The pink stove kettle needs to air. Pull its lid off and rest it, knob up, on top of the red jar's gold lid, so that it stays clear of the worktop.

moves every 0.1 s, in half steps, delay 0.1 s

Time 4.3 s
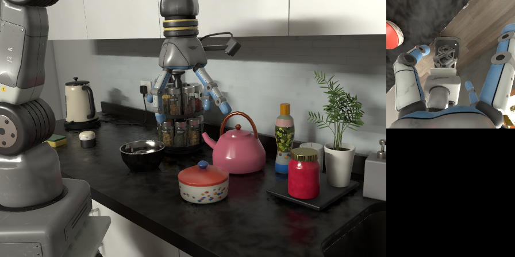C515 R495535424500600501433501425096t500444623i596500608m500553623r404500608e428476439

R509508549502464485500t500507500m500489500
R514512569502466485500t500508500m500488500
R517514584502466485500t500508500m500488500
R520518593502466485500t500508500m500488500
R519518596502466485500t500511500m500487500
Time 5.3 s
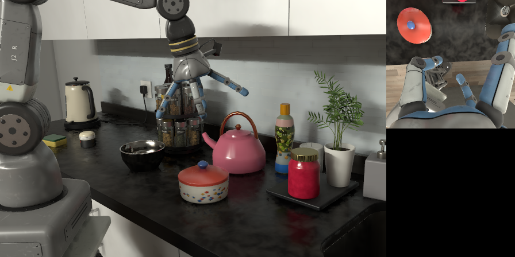C515 R504543465524596512498513401039t500472623i596500608m500525624r404500608e424475446

R521518595502466485500t500507497i499500501m500490496r501500501
R521518595502466485500t500514495i496500503m500483492r504500503
R521518595504466483500t500500501i500500499m500504501r500500499
R521518595505466485500i503500497r497500497
R522518597505466485500i506500495m500512505r494500495
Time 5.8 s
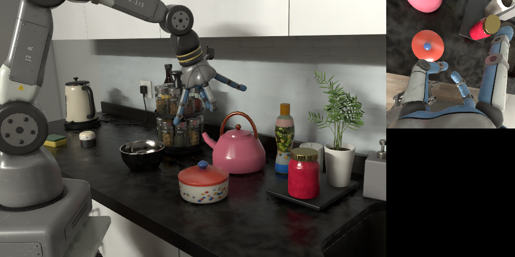C515 R509549492532592522531512406013t500484620i592500612m500510618r408500612e431477452

R524520596504466483500
R523520594504466483500i503500497r497500497
R521518595504466483500i501500499r499500499
R523518594502466485500
R525520593502466485500i502500498r498500498
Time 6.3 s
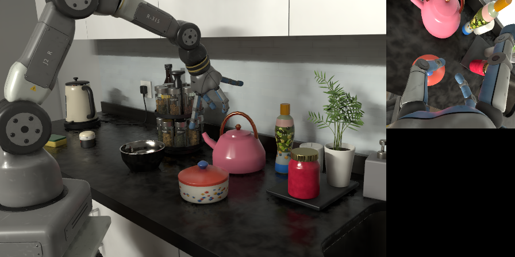C515 R515555521536586537563507423032t500477623i595500610m500522623r405500610e442485465

R525524593505464485500
R528528591504464483500
R532534586504466483500
R532538579505468485500
R530538564503470486500
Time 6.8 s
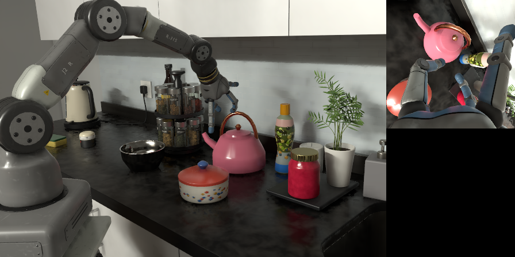C515 R521562543534581548583499444032t500477623i595500610m500522623r405500610e451496475

R525532548503474489500
R519522531502484492500
R511512517501492494500
R504504507
hold
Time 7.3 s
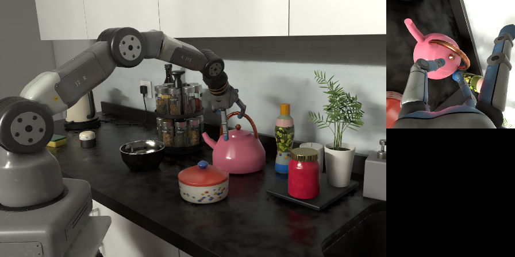C515 R527570556531577556592491461032t500477623i595500610m500522623r405500610e458510482

hold
hold
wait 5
R498494497
hold
hold
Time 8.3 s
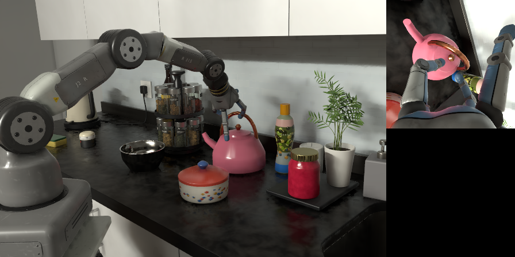C515 R527570556531577556592491461032t500477623i595500610m500522623r405500610e458510482

hold
R503504501
R507512507
R509522515
R512528519
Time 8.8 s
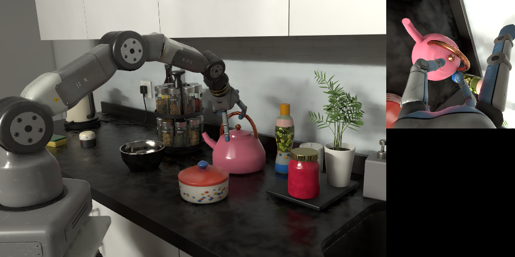C515 R528571557531577556592491461032t500477623i595500610m500522623r405500610e459512482

R512528519502498499500
R511524517
R508520514
R507518512
R505512509
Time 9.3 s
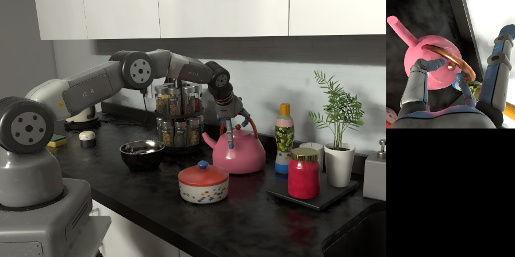C515 R531579563530577556592491462032t500477623i595500610m500522623r405500610e462526486

R503506505
hold
hold
hold
hold
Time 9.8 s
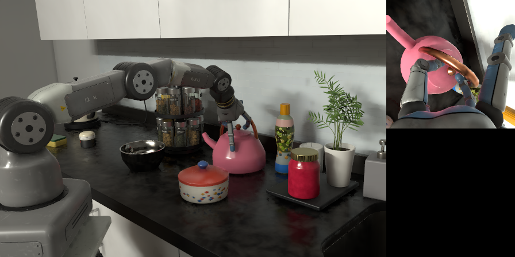C515 R532581564531577557592491462032t500477623i595500610m500522623r405500610e463529487

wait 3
Rt500506500i501500499m500495500r499500499
hold
Rt500506500m500495500
Rt500506500m500495500
Rt500506500i502500498m500495500r498500498
Rt500506500m500494500
